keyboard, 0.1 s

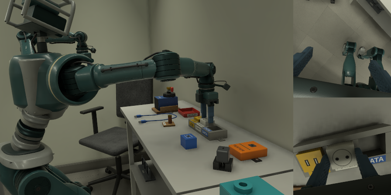R 243 306 996, 1 100 0, 25 -1 -97, 49. L -364 120 1394, 0 100 0, 68 0 -74, 110. Base. Camera 364, -1 20 98, 100 6 0

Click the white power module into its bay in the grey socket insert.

R> f4 s1 x11
